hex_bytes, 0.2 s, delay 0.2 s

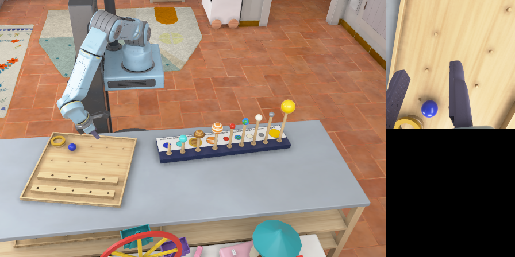R -346 1084 1197, 37 91 18, 43 0 -90, 47. Camera 1199, 3 65 76, 100 -5 0

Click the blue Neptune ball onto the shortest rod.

6327187C085B80873959A
